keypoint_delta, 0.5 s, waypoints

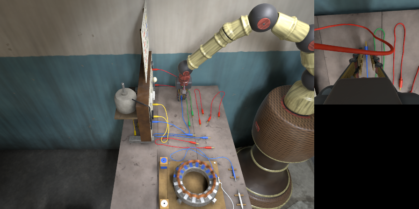R 127 960 966, -1 98 19, 100 1 -2, 22. Base. Camera 984, -2 73 69, 100 3 0

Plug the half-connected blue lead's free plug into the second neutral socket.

R500502500522500499478499500 B500500500
